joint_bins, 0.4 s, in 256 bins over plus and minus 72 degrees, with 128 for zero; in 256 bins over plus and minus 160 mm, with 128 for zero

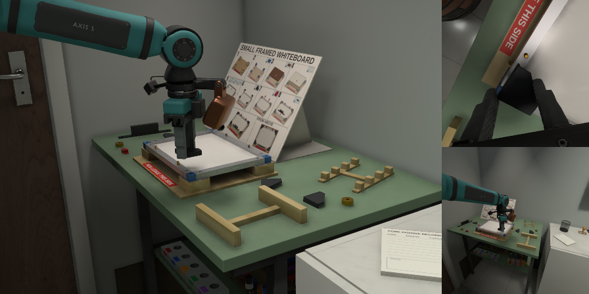R joints 17 -3 110 0 73 35, 585 -161 893, 0 1 -100, 79 62 0, 42. Base. Camera 58 -1116 1258, 52 80 -32, 83 -56 -5

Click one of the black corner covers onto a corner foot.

129 129 130 128 125 127 75 128 128 128
